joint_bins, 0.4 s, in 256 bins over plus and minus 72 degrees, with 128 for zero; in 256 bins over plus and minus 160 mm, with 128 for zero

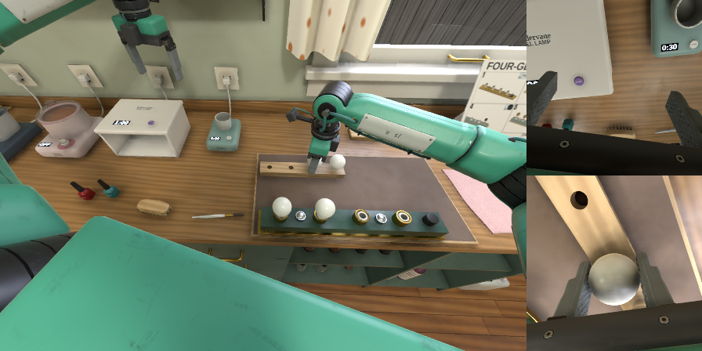R joints 84 18 -86 97 -96 93 -11, 552 7 915, 1 0 -100, 100 0 1, 43. L joints 126 66 -109 93 105 -103 26, 555 468 1119, 0 0 -100, 0 -100 0, 110. Torso joints 584. Base. Camera 126 26 1368, 58 20 -79, 32 -95 0

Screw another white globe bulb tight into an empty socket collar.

132 128 130 128 132 131 101 88 128 128 128 128 128 128 128 255 128 128 128 128
